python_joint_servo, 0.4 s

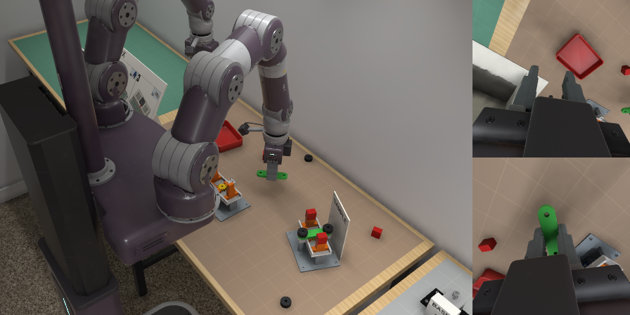R joints -21 38 30 93 1 18 65, 419 -50 69, 0 0 -100, -71 -70 0, 21. L joints 18 25 19 100 0 36 6, 436 318 197, 0 0 -100, 40 -92 0, 38. Torso joints 824. Base. Camera -295 -809 1001, 47 60 -65, 80 -60 1
right.servo_j([-0.358, 0.666, 0.520, 1.631, 0.020, 0.318, 1.131])
right.gripper.move(0.021)
left.servo_j([0.319, 0.431, 0.337, 1.740, -0.008, 0.627, 0.098])
left.gripper.move(0.038)
torso.move(0.824)
base.move(0.000, 0.000, 0.000)

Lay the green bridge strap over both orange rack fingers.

right.servo_j([-0.368, 0.686, 0.510, 1.609, 0.010, 0.336, 1.150])
right.gripper.move(0.000)
left.servo_j([0.331, 0.459, 0.331, 1.713, -0.002, 0.639, 0.079])
base.move(-0.035, -0.053, 0.000)
